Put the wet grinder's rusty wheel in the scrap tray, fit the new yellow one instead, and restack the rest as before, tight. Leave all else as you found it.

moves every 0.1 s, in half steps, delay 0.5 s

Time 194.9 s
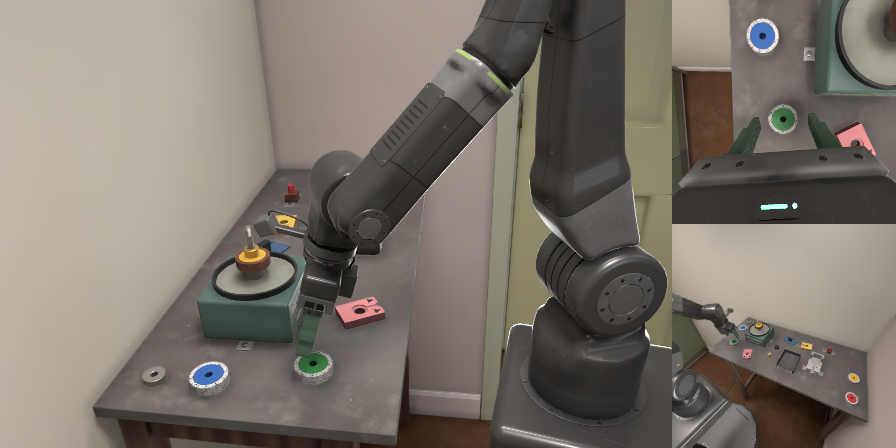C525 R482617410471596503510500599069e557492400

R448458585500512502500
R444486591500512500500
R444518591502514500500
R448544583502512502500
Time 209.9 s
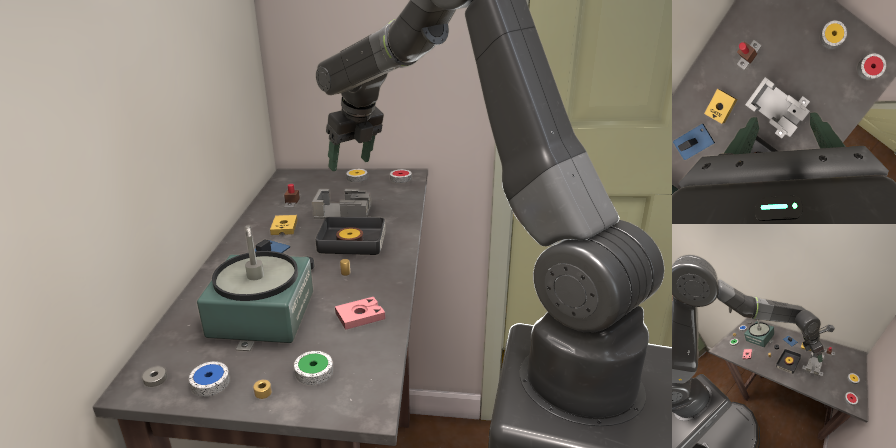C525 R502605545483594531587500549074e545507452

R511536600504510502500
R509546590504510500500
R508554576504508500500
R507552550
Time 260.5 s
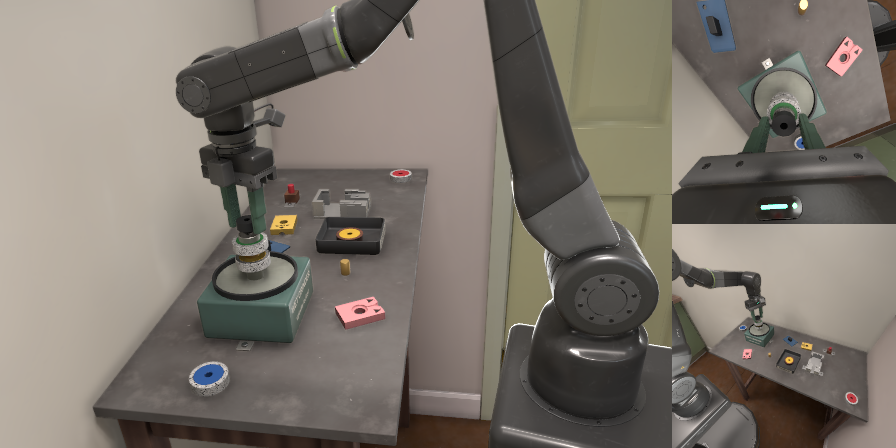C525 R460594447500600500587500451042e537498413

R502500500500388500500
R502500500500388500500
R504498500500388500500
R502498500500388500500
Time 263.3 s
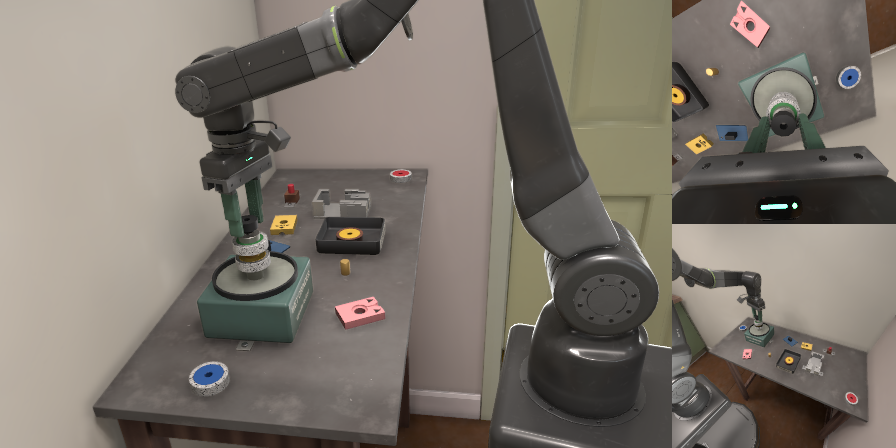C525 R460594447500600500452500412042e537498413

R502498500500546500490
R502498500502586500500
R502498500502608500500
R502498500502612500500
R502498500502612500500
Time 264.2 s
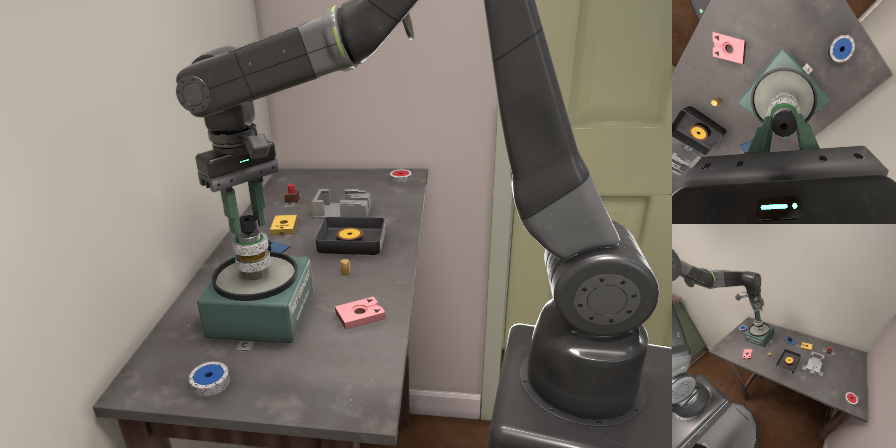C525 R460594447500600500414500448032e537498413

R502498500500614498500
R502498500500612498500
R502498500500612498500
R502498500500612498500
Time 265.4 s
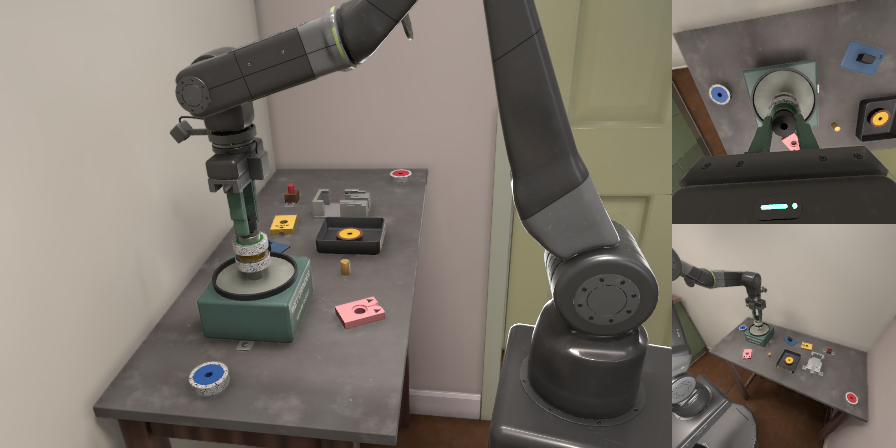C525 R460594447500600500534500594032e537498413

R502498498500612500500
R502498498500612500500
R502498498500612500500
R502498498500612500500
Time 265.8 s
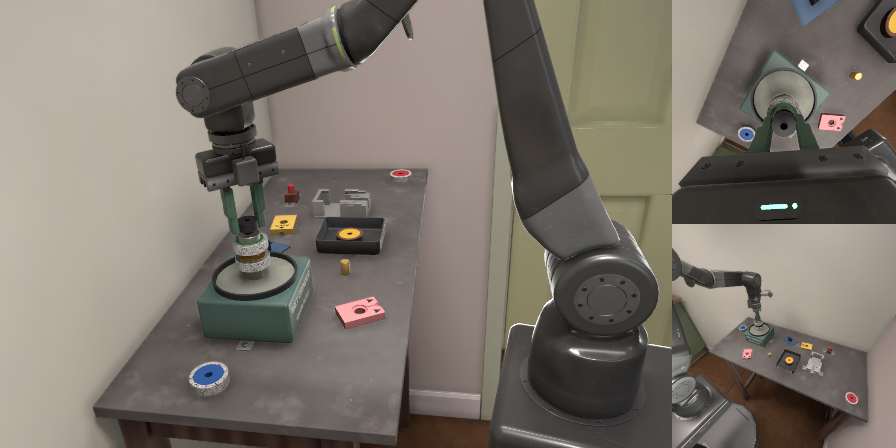C525 R460594447500600500592500538032e537498413

R502498498500614500500
R502498498500614500500
R502498498500604500500
R502498500500566500500
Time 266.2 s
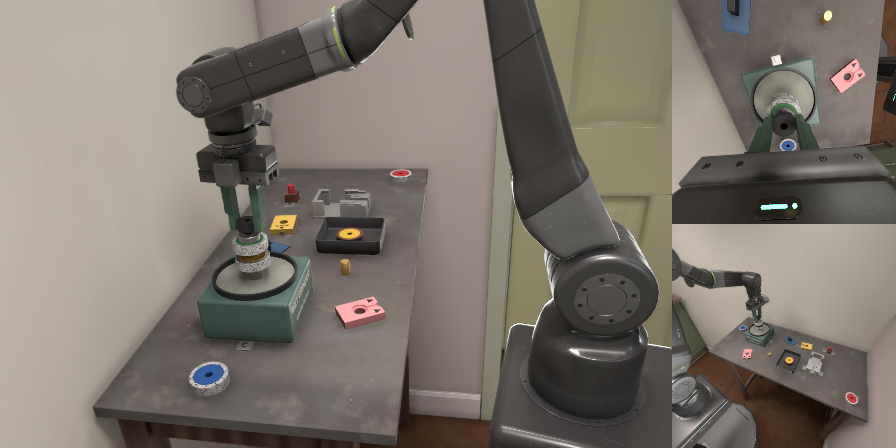C525 R460594447500600500591500458032e537498413

R502498500500526500500
hold
hold
R502498498500500500510
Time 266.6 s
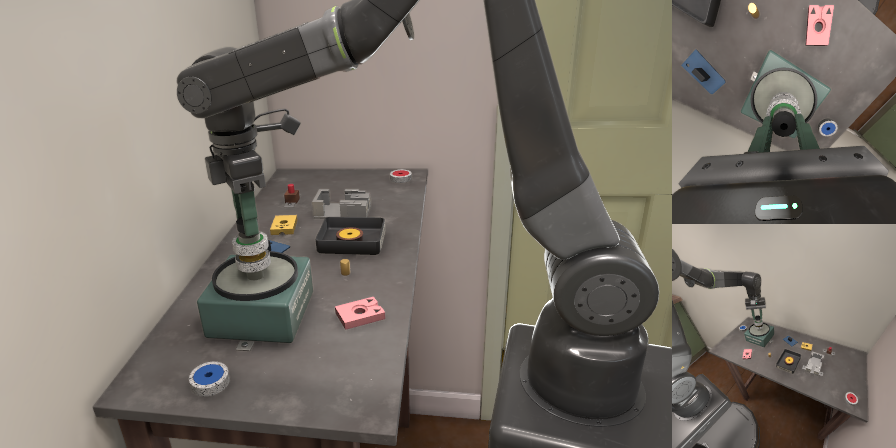C525 R460594447500600500531500405032e537498413

hold
hold
hold
R502500500500492500500
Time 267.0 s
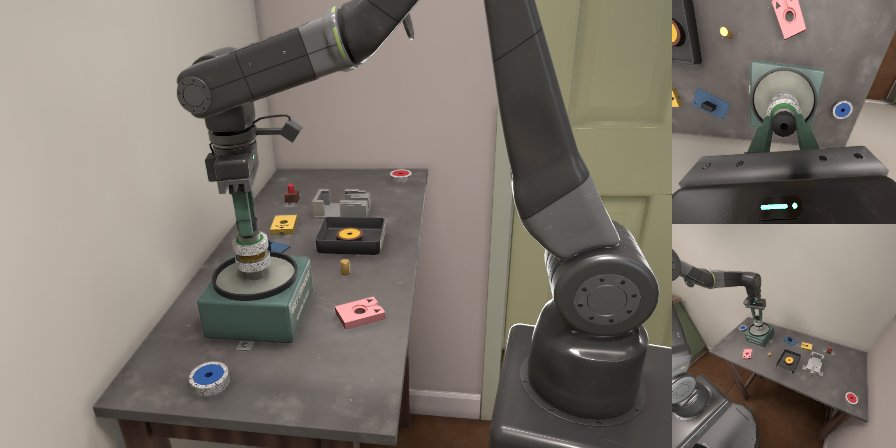C525 R460594447500600500502500400032e537498413

R502500500500454500500
R502498500500412500500
R502498500500392500500
R502498500500388500500
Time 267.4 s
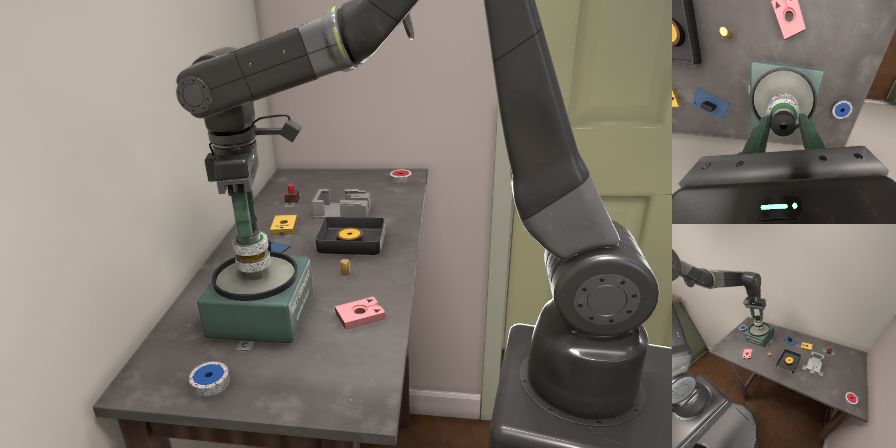C525 R460594447500600500502500400042e538498413

R502498500500388500500
R502498500498388500500
R502500500498388500500
R502500500500388500500
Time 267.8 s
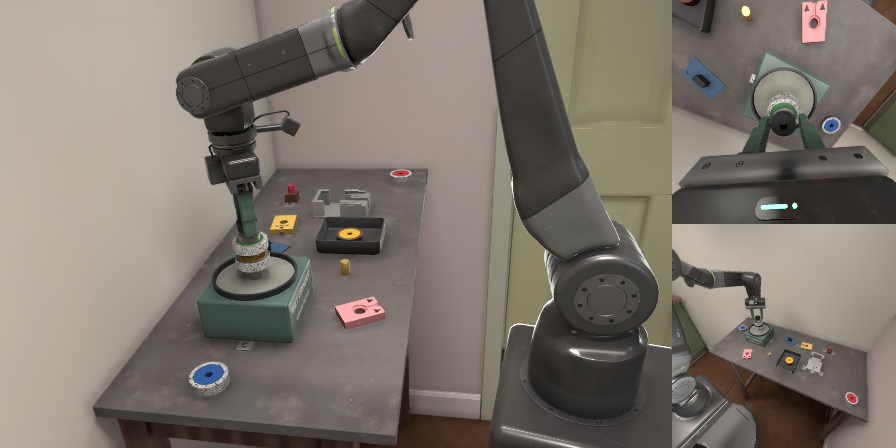C525 R460594447500600500543500410042e537498413

R504498500500388500500
R504498500500388500500
R502498500500388500500
R502498498500388500500
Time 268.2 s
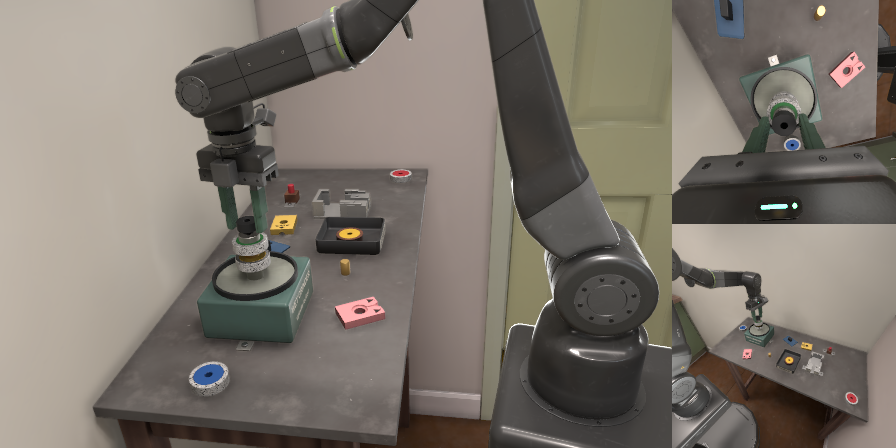C525 R460594447500600499595500470042e537498413

R502498498500388500500
R502500500500388500500
R502500500498388500500
R502498500498388500500
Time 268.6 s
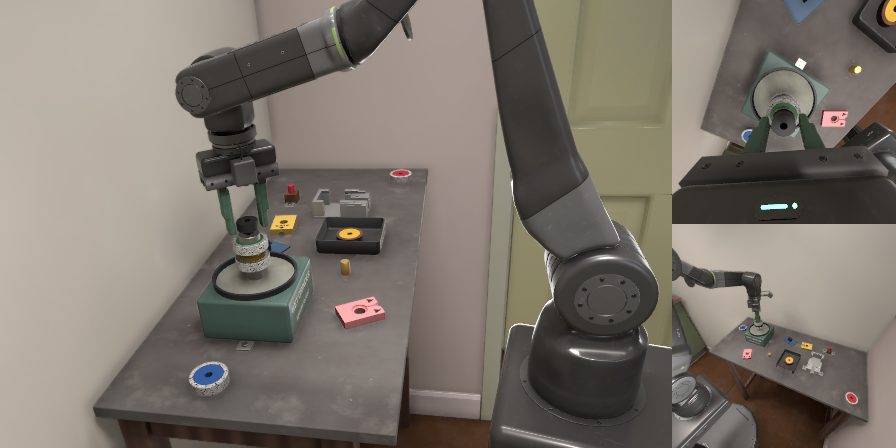C525 R460594447501600500587500549042e537498413

R502498500500388500500
R504498500500388500500
R504500500500388500500
R502498500500388500500
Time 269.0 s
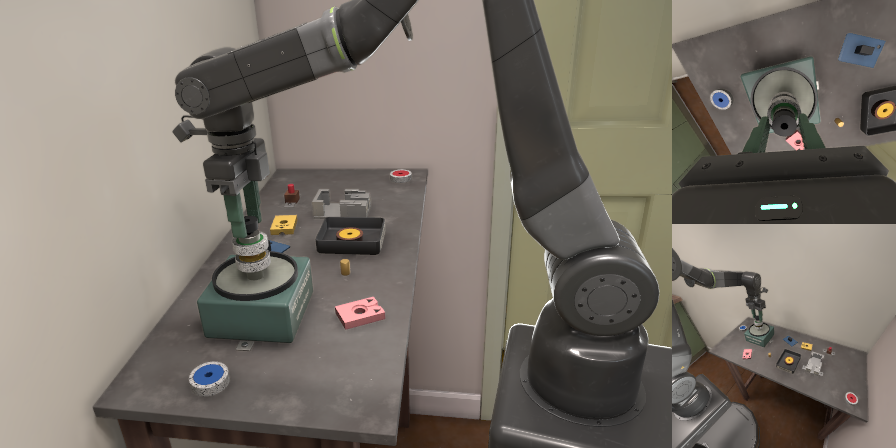C525 R460594447501600500523500597042e537498413

R502498500500386500500
R502498500500386500500
R502498500498388500500
R502498500498388500500
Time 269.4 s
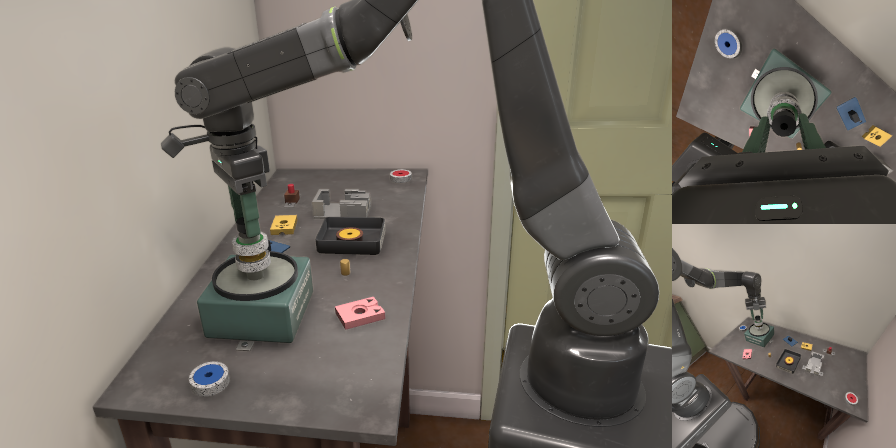C525 R460594447501600500445501583042e537498413

R502500500500388502500
R502500500500388502500
R502498498500388500500
R502498500500396500500
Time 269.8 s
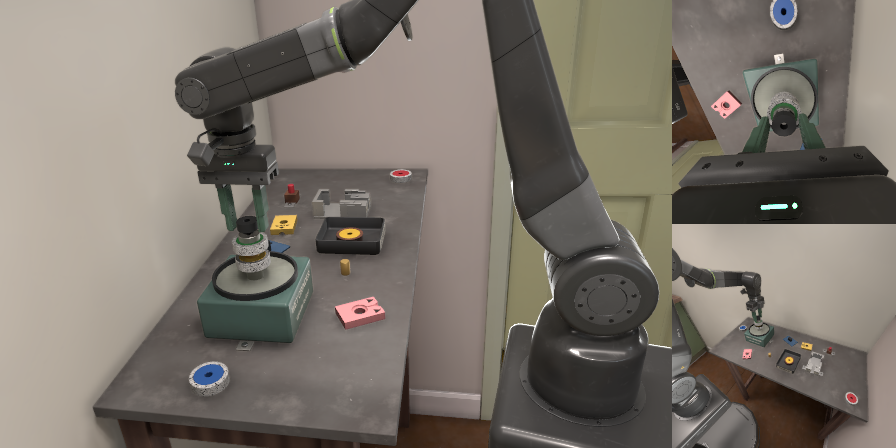C525 R460594447501600500401501515042e537498413

R502498500500434500500
R504498500500474500500
hold
hold
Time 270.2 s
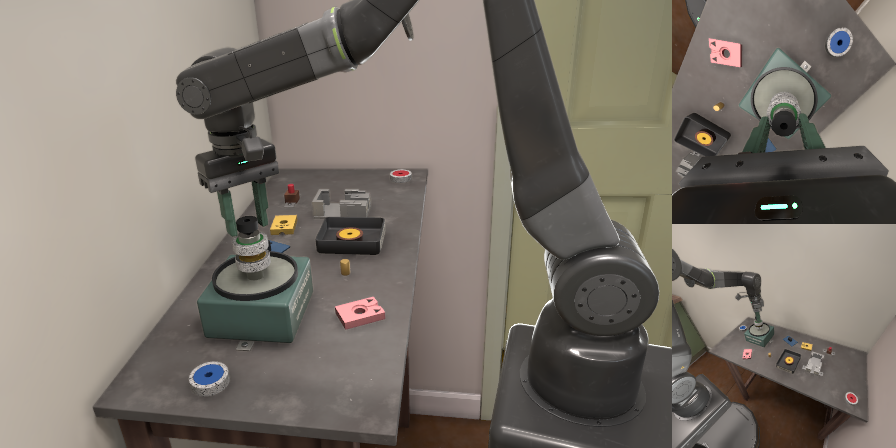C525 R460594447500600500421500438042e537498413

R502498500500502500480
hold
hold
hold
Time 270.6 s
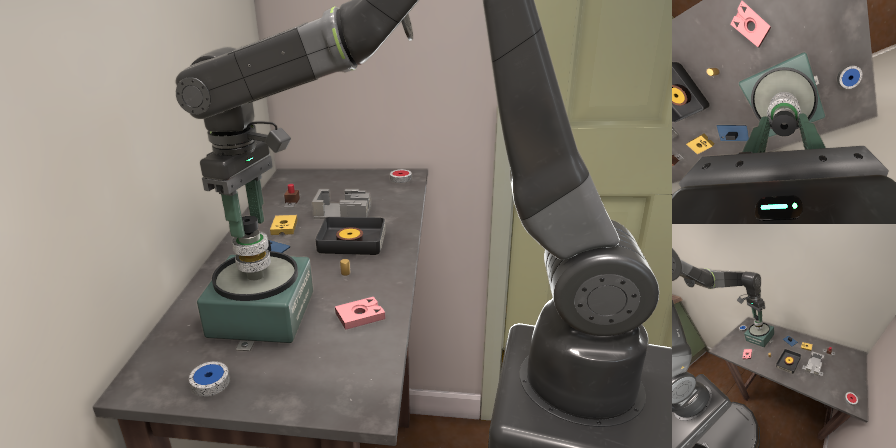C525 R460594447500600500452500412042e537498413

hold
hold
R502498500500506500490
R502500500500544500490
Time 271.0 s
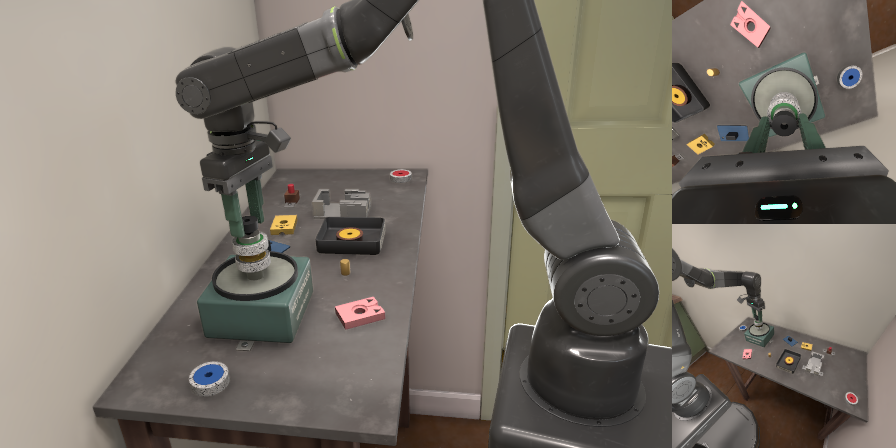C525 R460594447501600500451500413042e537498413

R502500500500588502500
R502500500500608502500
R502500500500612500500
R502500500500612500500
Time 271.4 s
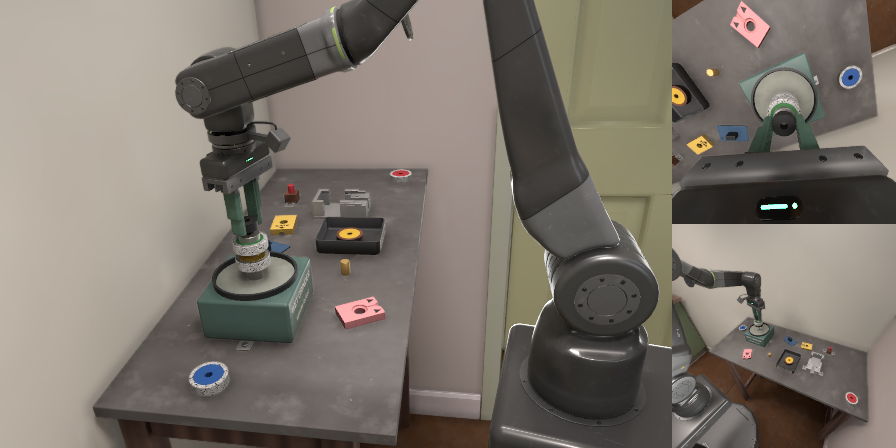C525 R460594447500600500451500413032e537498413

R502500500502612500500
R502500500502612500500
R502500500502612500500
R502500500502612500500
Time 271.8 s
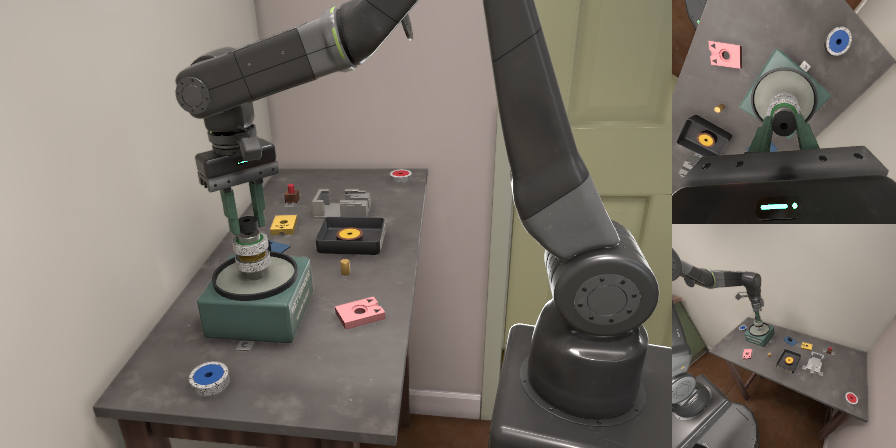C525 R460594447501600500410500457032e537498413

R502500500502614500500
R502500500502614500500
R502500500502612500500
R502500500502612498500
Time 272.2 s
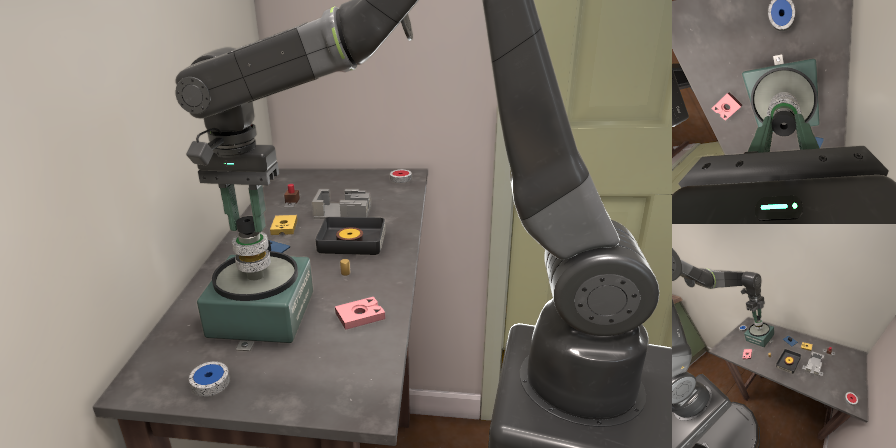C525 R460594447500600500407501537032e537498413

R502500500502612498500
R502500500502612498500
R502500500502612498500
R502500500502612498500
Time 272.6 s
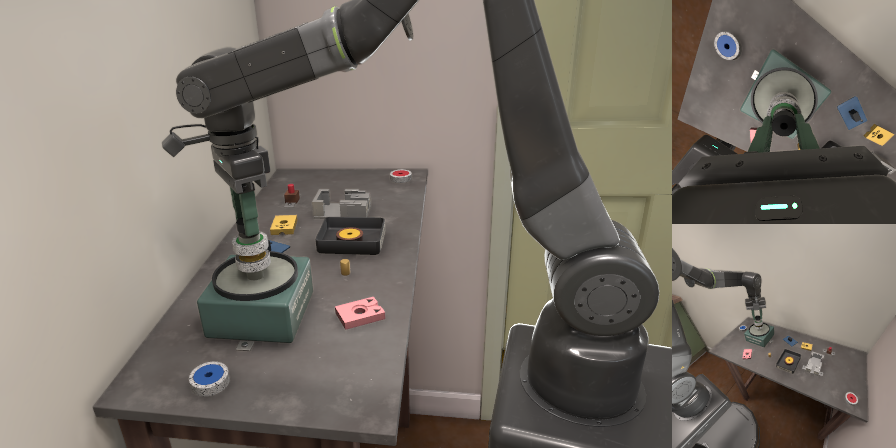C525 R460594447500600499465501594032e537498413

R502500500502612498500
R502500500502612498500
R502500500500612498500
R502500500500612498500
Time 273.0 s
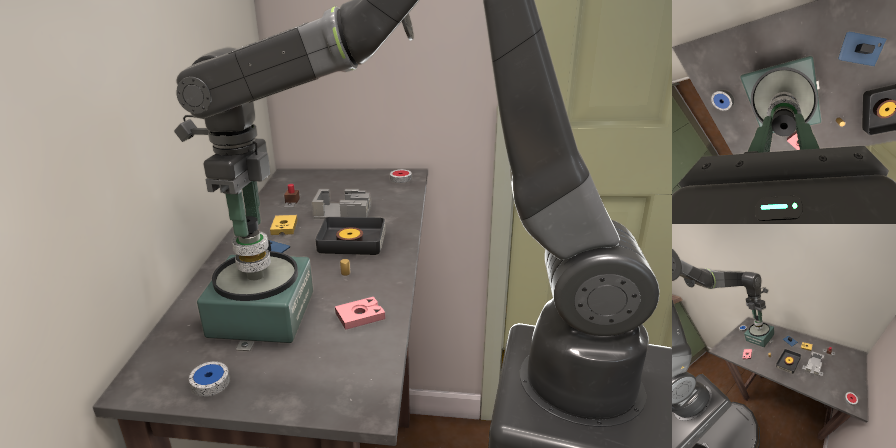C525 R460594447500600499544501590032e537498413

R502500500500612498500
R502500500500614498500
R502500500500614498500
R502500500500612498500
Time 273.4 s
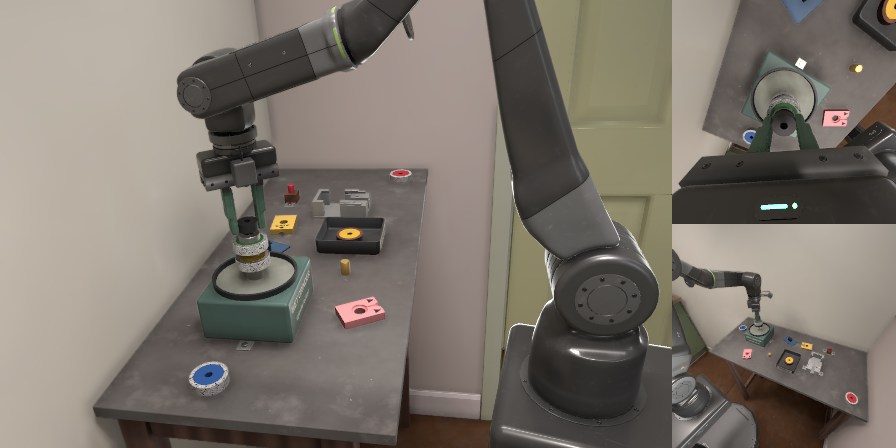C525 R460594447500600500592500539032e537498413

R502500500500612498500
R502500500500612498500
R502500500500604500500
R502500500500566500500
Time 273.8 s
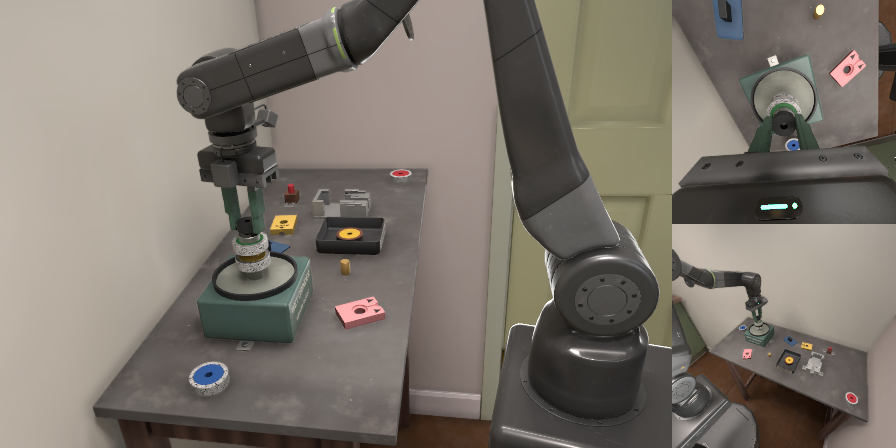C525 R460594447500600500586500449032e537498413

R502498500500526500500
hold
hold
R502498500500500500510
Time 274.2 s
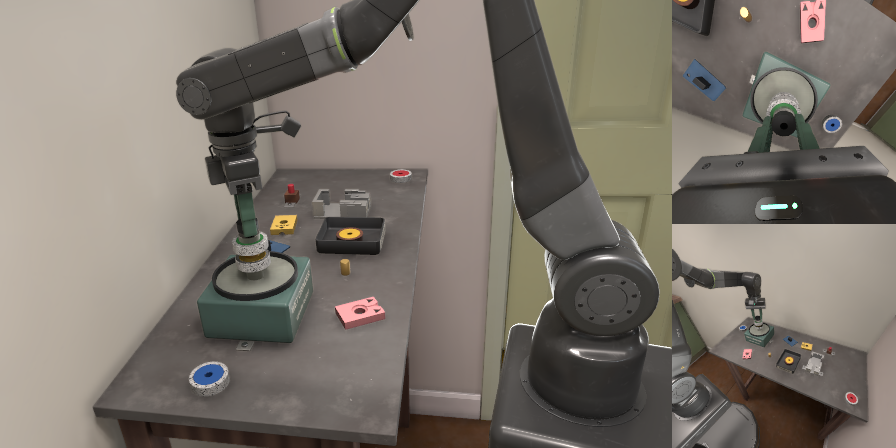C525 R460594447500600500522500402032e537498413

hold
hold
hold
R502500500500492500500
R502500500500454500500
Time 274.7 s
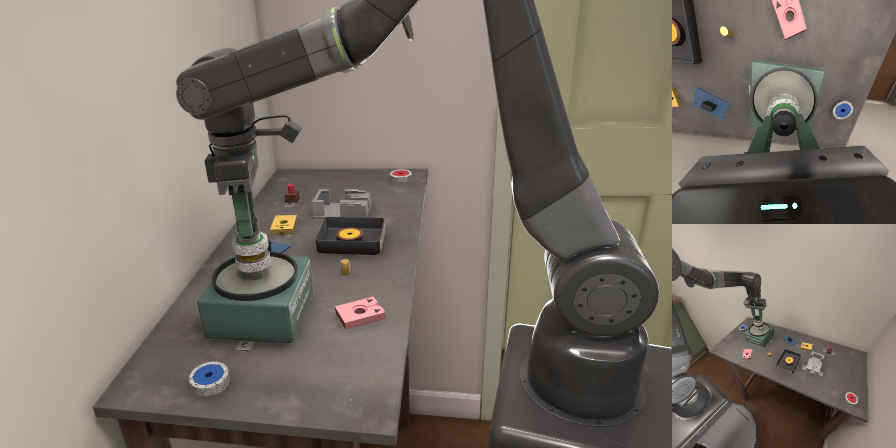C525 R460594447500600500502500400032e537498413

R502498500500414500500
R504498498498392500500
R504498498498388500500
R502498500500388500500
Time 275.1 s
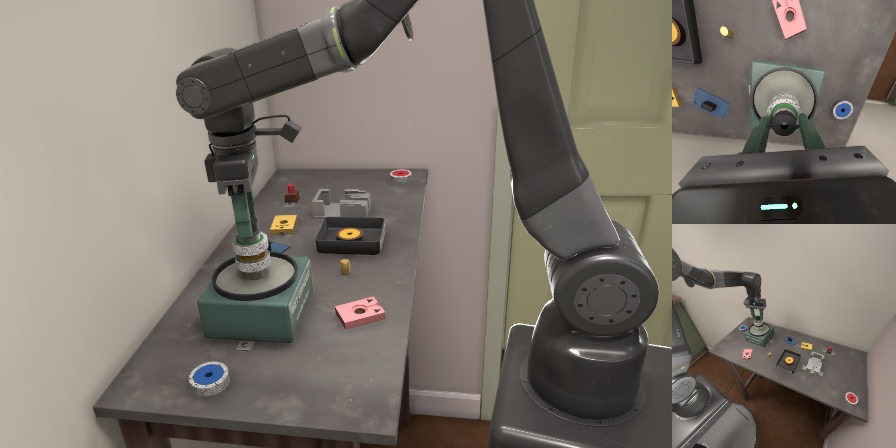C525 R460594447500600500502500400042e537498413

R502498500500388500500
R502500500500388500500
R502500500500388500500
R502500500500388500500
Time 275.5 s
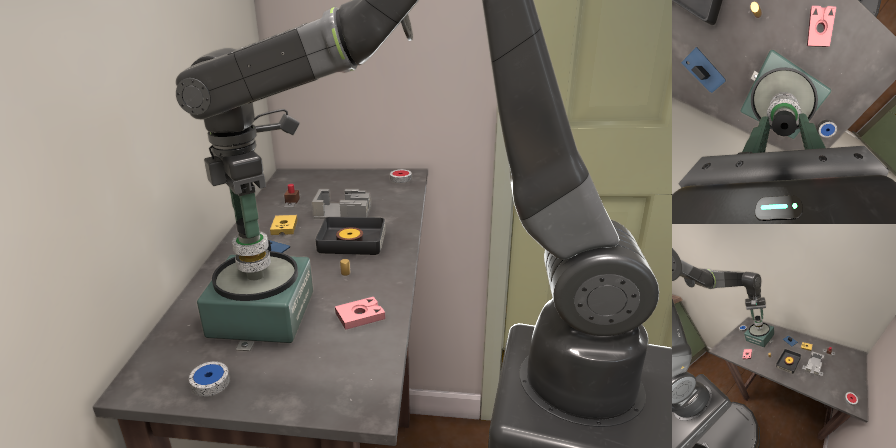C525 R460594447500600500552500414042e537498413

R502498500498388500500
R502498500498388500500
R502498500500388500500
R502498498500386500500
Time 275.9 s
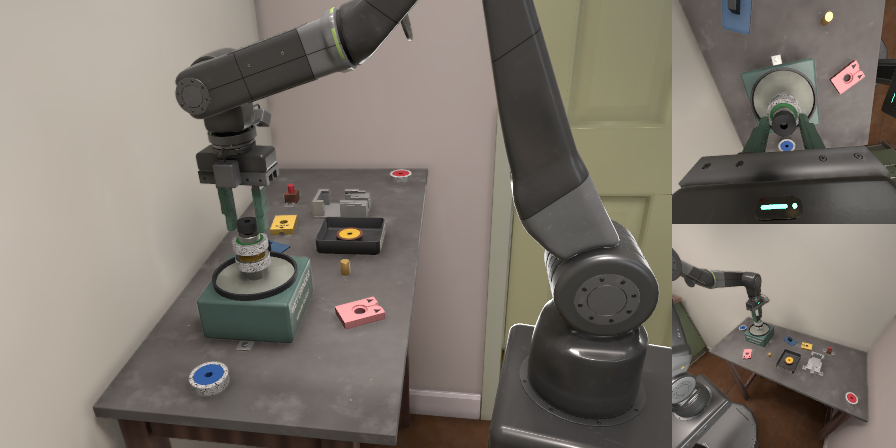C525 R460594447501600500595499470042e537498413

R502498498500386500500
R502500500500388500500
R504500500500388500500
R504498500500388500500
